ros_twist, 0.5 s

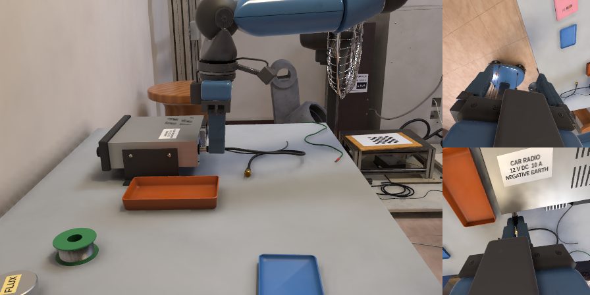R 507 -547 60, 2 -4 -100, -83 -56 0, 10. L 635 -58 274, 0 0 -100, 0 -100 0, 94. Camera 1100 -97 311, -76 -56 -33, -59 81 -3

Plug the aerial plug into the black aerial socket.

right_twist: {linear: {x: 0.005, y: -0.007, z: 0.002}, angular: {x: 0.00, y: 0.00, z: 0.00}}
right_gripper: {position: 0.001}
left_twist: {linear: {x: 0.000, y: 0.000, z: 0.000}, angular: {x: 0.00, y: 0.00, z: 0.00}}
left_gripper: {position: 0.094}
